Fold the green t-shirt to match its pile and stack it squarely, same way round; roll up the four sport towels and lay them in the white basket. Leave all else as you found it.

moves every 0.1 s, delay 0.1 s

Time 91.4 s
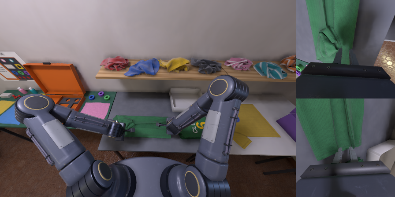C548 R535685341503589546504454589022e566563313 L452684326502595530495531405022e392578304 E500548

R499491498 L501492498496500500500
R500497499
hold
hold
R494497496499503501500 L498498504500504501500
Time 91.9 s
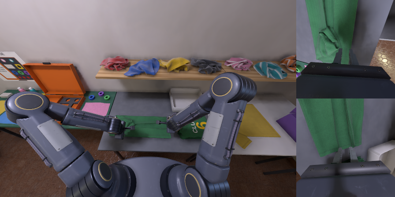C548 R535682341502591541504459591022e562556307 L452681326502597526495526403022e394572301 E500548

R486495493497507502504 L496497510499508502504
R476493491496512504500 L493496515498511502500
R470492489496515505506 L492495519498515503506
R466492488496516505500 L491495521497517503500
R465493488495516505508 L491496520497517503503
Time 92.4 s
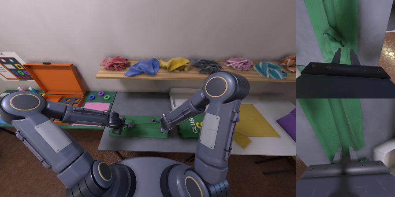C548 R524679337504594535524465590028e555554306 L449680334502597522475522406028e395569299 E500548

R464494488495516505500 L491497519497517504500
R463495489495517506500 L491498519497517504500e494510503
R462496490495517506500 L490498519497517503500
R462497491495516506505 L490498517498517503504
R461497492495516505500 L491499516498517504500
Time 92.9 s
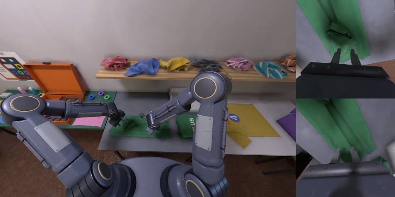C548 R501676331503597524557478579035e543555307 L443678345502599515443514419035e392573299 E500548

R460498493495516505500 L490499516497517504500
R459499495495516505500 L490499515497517503500
R459500496496517505500 L490499514498517503500
R458501497497517504500 L491500514498518502500
R458502497497517502500 L491501513498518501500
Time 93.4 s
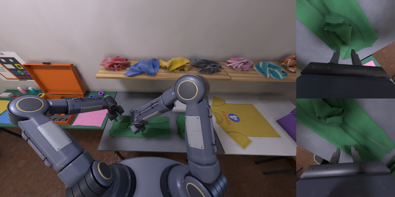C548 R478676329502599515581490558035e529560311 L437678354501600509419506441035e390578302 E500548

R457503498496517502500e471519507 L490502512498517501500
R455504498496517502500e470521507 L490503512498517502500
R455506497497517502500e468522504 L491504512498517502500
R453507497497517502500 L491505511499518501500
R452509497497517502500 L490506510498518501500
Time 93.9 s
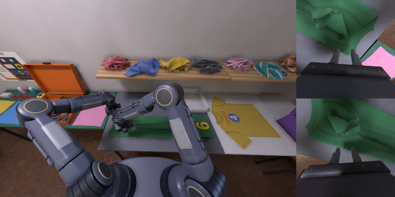C548 R456679328503600508594495533035e516569313 L432680360501600505406503467035e389583304 E500548

R451509497497517502500 L490506510498517501500e496517506
R451510498497517502500 L490507510498517501500
R451511498497517503500 L490508508498517501500
R460509498497514502500 L492506506499514501500
R471506498498510502500 L495504504499510501500
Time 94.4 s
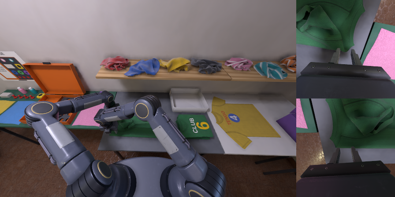C548 R428685327501600500600499499035e494588310 L427685366500600501400500500035e387592307 E500548

R485503499 L497501502500505501500
L500500500
hold
hold
hold
hold
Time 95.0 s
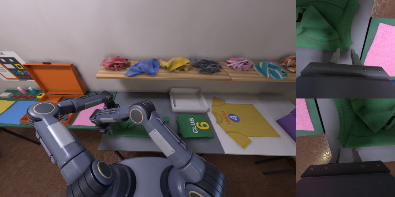C548 R424686327500600500600500495035e491591309 L426686367500600501400500505035e387593307 E500548

R501504500 L501504499
R502509501500501500500 L501509498
R502511502 L501512498
R502510502 L501511498
R503510501 L501510499499500500500
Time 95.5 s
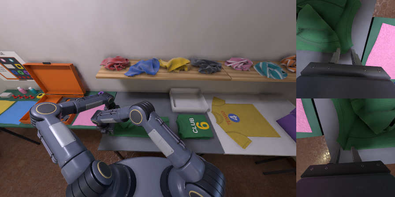C548 R424690328500600500600500495035e490593309 L426690366500600500400500505035e387595308 E500548

R503510501501500500500 L501510499
R502506500 L501507499
hold
hold
hold
hold
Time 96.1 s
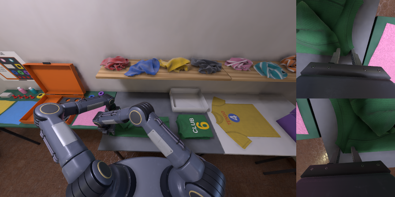C548 R425694328500600500600500495035e490595309 L426694366500600500400500505035e387597310 E500548

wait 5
R501500500
R501501500 L501501499
R501502499 L501502499
R501503499 L501502499
R501503499 L501502499
R501503499 L500502499
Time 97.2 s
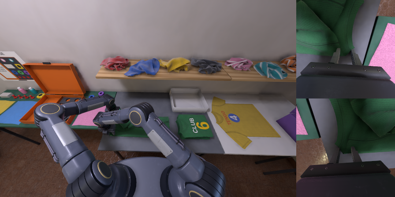C548 R425695328500600500600500495035e490596310 L426695366500600500400500505035e387598310 E500548

L500502499
hold
L500501499500500500500
hold
hold
R502501499500500501497 L501501499500500501497
